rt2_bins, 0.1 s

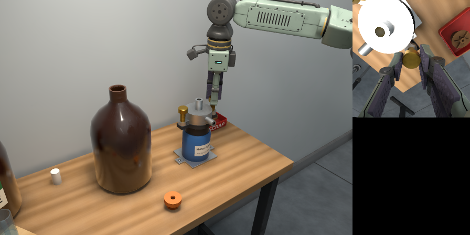R 761 117 191, 0 0 -100, 92 -40 0, 26. Base. Camera 50 493 584, 81 -30 -51, -33 -94 3

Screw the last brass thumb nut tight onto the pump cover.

0 128 128 128 128 128 127 176 128 128 128
